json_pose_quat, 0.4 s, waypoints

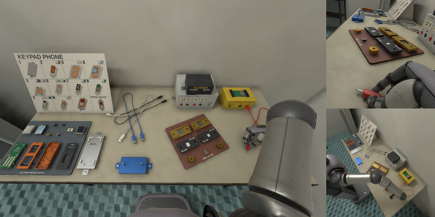R 356 -388 12, -55 28 -79, 45 89 0, 0, tips 12 29 104, 14 47 105, 5 37 58, -8 34 52. Base. Camera 126 -2 587, 61 0 -79, 0 -100 0
{"arm": {"position": [0.356, -0.388, 0.012], "rotation": [0.316, -0.219, -0.920, -0.075], "gripper": 0.000, "thumb": [0.012, 0.029, 0.104], "index": [0.014, 0.047, 0.105], "middle": [0.005, 0.037, 0.058], "ring": [-0.008, 0.034, 0.052]}, "base": [0.000, 0.000, 0.000]}

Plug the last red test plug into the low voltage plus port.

{"arm": {"position": [0.356, -0.387, 0.019], "thumb": [0.015, 0.051, 0.095], "index": [0.018, 0.025, 0.095], "middle": [0.005, 0.037, 0.054], "ring": [-0.008, 0.034, 0.049]}}
